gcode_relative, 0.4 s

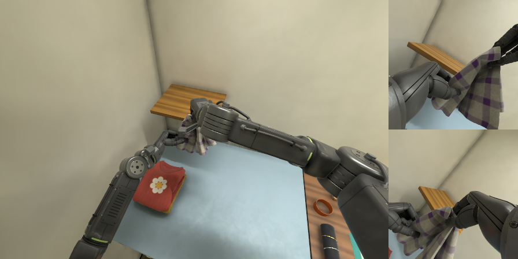R 554 46 428, 37 16 -92, 87 27 40, 0, tips 13 30 106, 18 44 106, 3 41 106, -11 39 103, -23 39 92. L 547 80 334, 31 -93 -22, -95 -29 -11, 0, tips 13 -31 105, 15 -43 106, 5 -37 54, -8 -34 50, -18 -33 45. Base. Camera 134 8 810, 69 6 -72, 9 -100 0

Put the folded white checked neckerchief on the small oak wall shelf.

T1 G91 G1 X1.3 Y-1.9 Z-2.3 A5.0 B0.7 C-2.3 S0.0
T2 G91 G1 X5.0 Y9.4 Z2.4 A7.4 B-2.0 C0.4 S0.3
T2 M100 (ring) -0.9 -0.9 -1.1
